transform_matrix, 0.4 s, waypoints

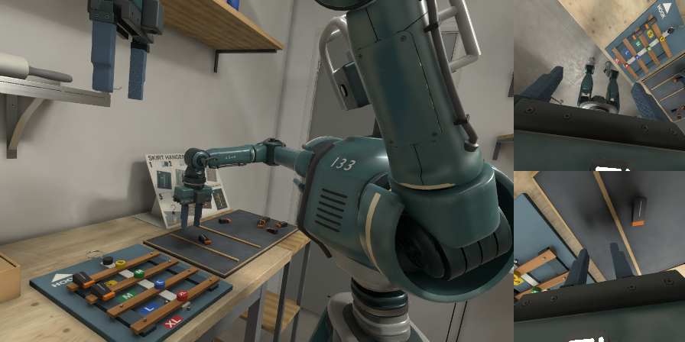R 406 -372 98, 0 0 -100, -77 -64 0, 35. L 468 112 454, 0 0 -100, 0 -100 0, 110. Base. Camera 317 542 425, -11 -98 -15, -99 9 13
right matrix: 0.643 -0.766 -0.003 0.406 -0.766 -0.643 0.000 -0.372 -0.002 0.002 -1.000 0.098; gripper: 0.035
left matrix: 1.000 0.002 0.000 0.468 0.002 -1.000 -0.001 0.112 0.000 0.001 -1.000 0.454; gripper: 0.110
base: 0.000 0.000 0.000

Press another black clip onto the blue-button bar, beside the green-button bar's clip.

right matrix: 0.586 -0.810 0.000 0.367 -0.810 -0.586 0.003 -0.453 -0.002 -0.002 -1.000 0.079
left matrix: 1.000 0.001 0.000 0.467 0.001 -1.000 -0.001 0.112 0.000 0.001 -1.000 0.454
